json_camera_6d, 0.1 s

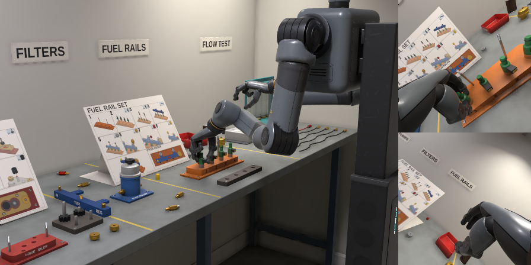R 180 -130 2057, -56 71 43, -71 -68 19, 40, tips 17 18 123, 26 75 125, 6 75 125, -13 40 67. L 17 98 1807, -3 98 21, 79 15 -59, 22, tips 16 -28 122, 25 -65 124, 6 -68 124, -14 -43 56. Base. Camera 544, 0 -98 -21
{"right": {"position": [0.180, -0.130, 2.057], "rotation": [-0.428, 0.191, -0.883, -0.705, -0.682, 0.195], "gripper": 0.040, "thumb": [0.017, 0.018, 0.123], "index": [0.026, 0.075, 0.125], "middle": [0.006, 0.075, 0.125], "ring": [-0.013, 0.040, 0.067]}, "left": {"position": [0.017, 0.098, 1.807], "rotation": [0.612, -0.145, 0.778, 0.790, 0.149, -0.594], "gripper": 0.022, "thumb": [0.016, -0.028, 0.122], "index": [0.025, -0.065, 0.124], "middle": [0.006, -0.068, 0.124], "ring": [-0.014, -0.043, 0.056]}, "base": [0.000, 0.000, 0.000]}

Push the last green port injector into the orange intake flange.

{"right": {"position": [0.181, -0.130, 2.057], "rotation": [-0.429, 0.191, -0.883, -0.705, -0.682, 0.194], "gripper": 0.040, "thumb": [0.017, 0.019, 0.123], "index": [0.026, 0.075, 0.125], "middle": [0.006, 0.075, 0.125], "ring": [-0.013, 0.040, 0.067]}, "left": {"position": [0.017, 0.095, 1.807], "rotation": [0.612, -0.145, 0.777, 0.790, 0.149, -0.595], "gripper": 0.007, "thumb": [0.022, -0.066, 0.104], "index": [0.023, -0.046, 0.117], "middle": [0.006, -0.048, 0.115], "ring": [-0.013, -0.043, 0.056]}, "base": [0.000, 0.000, 0.000]}
